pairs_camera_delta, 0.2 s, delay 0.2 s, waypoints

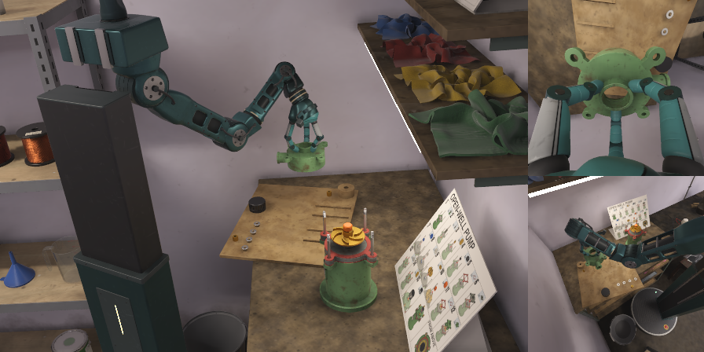R 134 -97 1794, 8 88 47, -76 -25 60, 44, tips 0 -29 151, 26 15 151, -28 16 152. Base. Camera 1041, -8 -88 -47

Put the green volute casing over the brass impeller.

position x=+17 y=+20 z=-100 rotation rx=+0.1 ry=-0.1 rz=-0.3 grip=-14 thumb thumb_x=+0 thumb_y=+35 thumb_z=-20 index index_x=-44 index_y=-22 index_z=-33 middle middle_x=+45 middle_y=-27 middle_z=-36 | base forward=+0 left=+0 turn_left=+0.1
